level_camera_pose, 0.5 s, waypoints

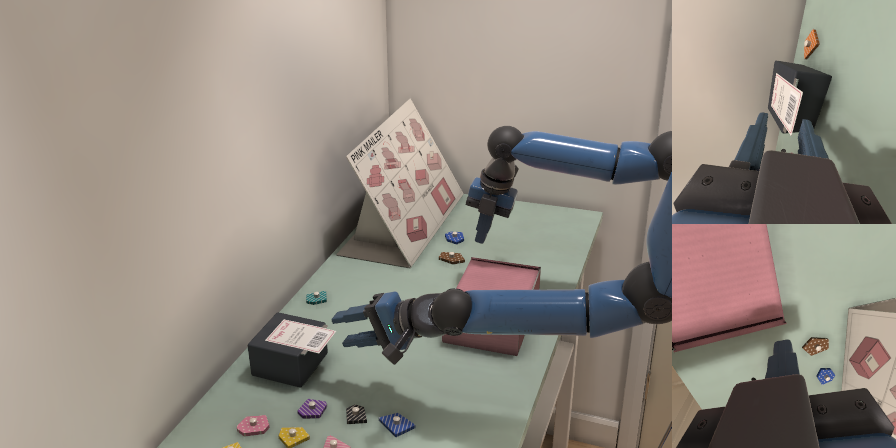R 269 847 1573, -19 98 8, -91 -21 37, 0. L -31 852 1248, -84 38 40, 34 93 -16, 40. Base. Camera 964, -3 45 89, 100 6 0
R567712643481598508409479537000 L492713562416538540534593484040 B500500500

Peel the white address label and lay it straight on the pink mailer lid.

L483719566416538539534593484020
